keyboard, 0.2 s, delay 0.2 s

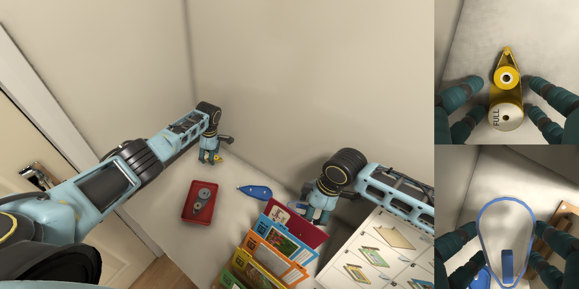R 276 590 256, -1 100 0, -26 0 -97, 53, tips 19 -35 130, 19 34 132, -19 29 131, -19 -28 131. L -29 655 510, 0 100 0, -27 0 -96, 47, tips 19 31 131, 19 -32 131, -19 -32 131, -19 32 131. Base. Camera 676, 0 75 66, 100 0 0

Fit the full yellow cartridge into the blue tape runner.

R> x15 L> x14 thumb 0 -3 0 index 0 3 0 middle 0 3 0 ring 0 -3 0
